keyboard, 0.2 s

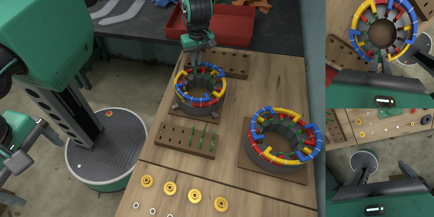R -277 368 137, 0 100 0, -32 0 -95, 110. L 79 558 620, -1 100 -1, -98 -1 -21, 12. Base. Camera 729, -8 81 58, 100 9 0

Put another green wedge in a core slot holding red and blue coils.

L> a1 f4 w3 x5
